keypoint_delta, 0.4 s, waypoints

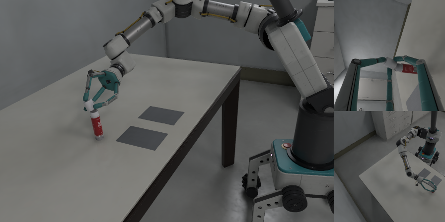R -275 425 817, -27 10 -96, 34 94 0, 28, tips 0 -19 198, 18 11 199, -18 11 199. Base. Camera 1194, -3 50 87, 100 6 0

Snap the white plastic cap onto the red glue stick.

R508504498505514500492487501t500504499i486496496m514496496 B500500500
